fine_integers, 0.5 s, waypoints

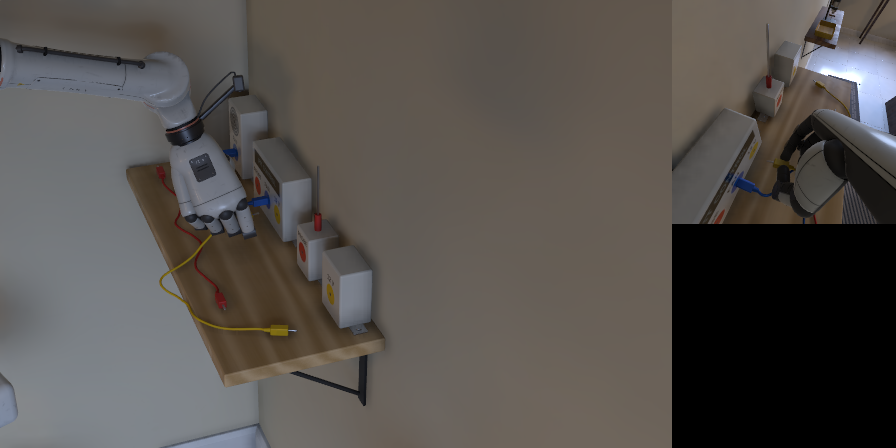R 613 -163 36, 45 20 -87, -30 -88 -36, 0, tips 24 51 154, 27 79 157, 9 64 89, -14 61 79, -31 60 72. Base. Camera -364 -1525 1050, 56 64 -52, 76 -65 1
61334,-16251,3556,-27307,5495,-5947,0,2365,5074,15399,2717,7889,15688,928,6409,8918,-1420,6115,7925,-3120,5960,7195,0,0,0

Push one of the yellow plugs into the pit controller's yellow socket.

62676,-17145,3356,-27130,6070,-6066,0,2615,6324,14898,2867,6589,14988,929,6410,8863,-1442,6158,7893,-3049,5923,7245,-45,13,0
